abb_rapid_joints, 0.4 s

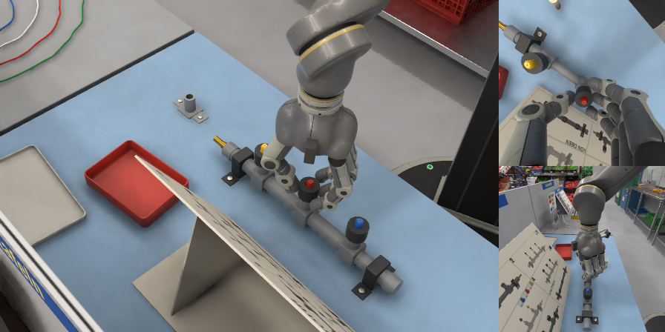R joints 44 49 21 85 -36 57 -136, 602 -316 101, 0 0 -100, -24 97 0, 28, tips 0 -23 175, 30 19 177, 0 28 178, -30 19 177. Torso joints 857. Camera 1212 -143 865, -60 -27 -76, -43 90 3
MoveAbsJ [44.1,49.3,20.6,85.3,-35.8,57.4,-135.7], vmax, fine, tool0;
g_MoveTo 27.5;
Set_thumb [0.0,-23.1,175.0];
Set_index [30.3,18.9,176.7];
Set_middle [0.0,27.8,178.0];
Set_ring [-30.3,19.5,176.8];
Set_torso [856.9];

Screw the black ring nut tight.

MoveAbsJ [37.4,47.5,10.3,86.0,-24.7,55.2,-92.1], vmax, fine, tool0;
g_MoveTo 12.5;
Set_thumb [0.0,-13.5,171.8];
Set_index [30.3,15.8,176.1];
Set_middle [0.0,18.3,176.0];
Set_ring [-30.3,16.4,176.2];
